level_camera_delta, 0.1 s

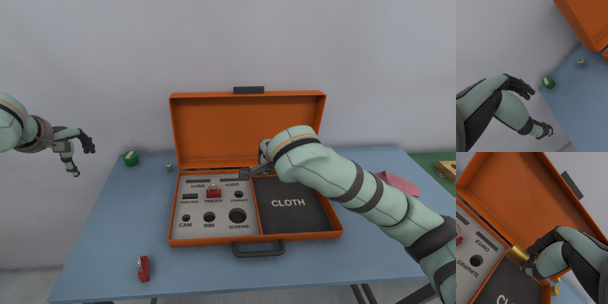R 91 362 375, 0 98 20, -3 -20 98, 7, tips 13 26 104, 18 45 106, 3 47 105. L -330 333 364, 0 100 6, 6 6 -100, 60, tips 13 -3 105, 18 -76 106, 3 -76 106. Base. Camera 493, 1 64 77, 100 -1 0

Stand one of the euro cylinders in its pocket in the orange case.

R447500515502498500493t502512497i499491496m500498499 L500500500500500500499t500500500i500500500m500500500 B500500500
